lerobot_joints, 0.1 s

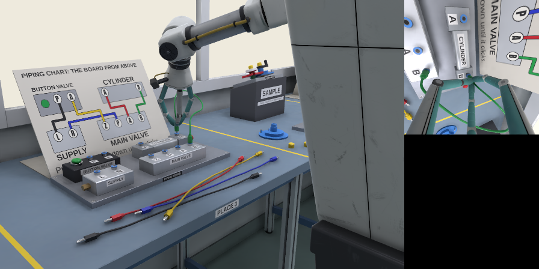R joints 88 37 -107 63 74 -60 66, 802 -408 890, 34 -20 -92, 78 -47 40, 0, tips 0 -2 197, 7 3 199, -8 4 199. Torso joints 386. Base. Camera -71 268 1187, 71 -64 -29, -67 -75 1
{"j1.pos": 87.6, "j2.pos": 37.3, "j3.pos": -107.5, "j4.pos": 63.3, "j5.pos": 73.6, "j6.pos": -59.6, "j7.pos": 66.2, "grip.pos": 0, "thumb_x.pos": 0.0, "thumb_y.pos": -2.4, "thumb_z.pos": 196.7, "index_x.pos": 7.0, "index_y.pos": 3.1, "index_z.pos": 199.0, "middle_x.pos": -7.7, "middle_y.pos": 4.1, "middle_z.pos": 198.9, "t1.pos": 386.2, "forward.pos": 0.0, "left.pos": 0.0, "turn_left.pos": 0.0}

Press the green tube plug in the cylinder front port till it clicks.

{"j1.pos": 86.3, "j2.pos": 36.4, "j3.pos": -107.4, "j4.pos": 61.4, "j5.pos": 74.1, "j6.pos": -58.7, "j7.pos": 65.3, "grip.pos": 8, "thumb_x.pos": 0.0, "thumb_y.pos": 8.5, "thumb_z.pos": 192.9, "index_x.pos": -15.3, "index_y.pos": -8.8, "index_z.pos": 189.6, "middle_x.pos": 13.7, "middle_y.pos": -7.9, "middle_z.pos": 189.3, "t1.pos": 385.6, "forward.pos": -0.1, "left.pos": -0.2, "turn_left.pos": 0.0}
